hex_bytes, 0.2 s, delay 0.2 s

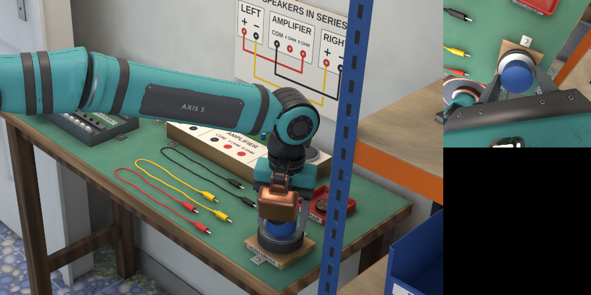R 129 809 1126, -1 100 0, 97 1 -23, 69. Camera 875, 1 50 87, 100 -2 0

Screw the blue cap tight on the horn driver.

7FA80180780B7FC2C55F4
